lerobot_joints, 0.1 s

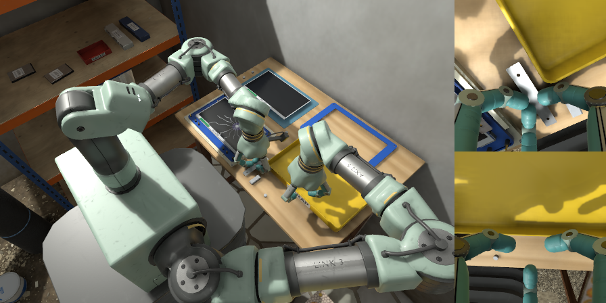R joints 103 40 -100 127 -111 96 -5, 389 -146 878, 0 5 -100, -49 -87 -4, 39, tips 0 -27 132, 24 14 133, -23 14 133. L joints 87 21 -90 122 -128 106 -22, 371 26 822, 0 -5 -100, 1 -100 5, 10, tips 0 18 131, 8 -6 131, -8 -7 131. Torso joints 257. Base. Camera 32 -373 1644, 30 49 -82, 79 -61 -8
{"right_j1.pos": 103.4, "right_j2.pos": 40.3, "right_j3.pos": -100.0, "right_j4.pos": 126.6, "right_j5.pos": -111.2, "right_j6.pos": 95.8, "right_j7.pos": -4.7, "right_grip.pos": 27, "right_thumb_x.pos": 0.0, "right_thumb_y.pos": -27.4, "right_thumb_z.pos": 132.3, "right_index_x.pos": 23.8, "right_index_y.pos": 13.5, "right_index_z.pos": 132.8, "right_middle_x.pos": -23.4, "right_middle_y.pos": 13.7, "right_middle_z.pos": 132.9, "left_j1.pos": 86.6, "left_j2.pos": 20.6, "left_j3.pos": -90.5, "left_j4.pos": 121.9, "left_j5.pos": -127.8, "left_j6.pos": 105.8, "left_j7.pos": -21.6, "left_grip.pos": 7, "left_thumb_x.pos": 0.0, "left_thumb_y.pos": 18.1, "left_thumb_z.pos": 131.1, "left_index_x.pos": 7.8, "left_index_y.pos": -6.4, "left_index_z.pos": 130.6, "left_middle_x.pos": -8.1, "left_middle_y.pos": -6.6, "left_middle_z.pos": 130.6, "t1.pos": 256.8, "forward.pos": 0.0, "left.pos": 0.0, "turn_left.pos": 0.0}

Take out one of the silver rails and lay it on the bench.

{"right_j1.pos": 103.4, "right_j2.pos": 40.1, "right_j3.pos": -100.0, "right_j4.pos": 126.5, "right_j5.pos": -111.2, "right_j6.pos": 95.8, "right_j7.pos": -4.6, "right_grip.pos": 27, "right_thumb_x.pos": 0.0, "right_thumb_y.pos": -27.4, "right_thumb_z.pos": 132.2, "right_index_x.pos": 23.5, "right_index_y.pos": 13.5, "right_index_z.pos": 132.7, "right_middle_x.pos": -23.2, "right_middle_y.pos": 13.5, "right_middle_z.pos": 132.8, "left_j1.pos": 86.5, "left_j2.pos": 20.7, "left_j3.pos": -90.6, "left_j4.pos": 121.6, "left_j5.pos": -127.8, "left_j6.pos": 105.7, "left_j7.pos": -21.9, "left_grip.pos": 13, "left_thumb_x.pos": 0.0, "left_thumb_y.pos": 22.1, "left_thumb_z.pos": 132.1, "left_index_x.pos": 15.8, "left_index_y.pos": -9.4, "left_index_z.pos": 131.6, "left_middle_x.pos": -16.1, "left_middle_y.pos": -9.6, "left_middle_z.pos": 131.6, "t1.pos": 256.8, "forward.pos": 0.0, "left.pos": -0.1, "turn_left.pos": 0.0}
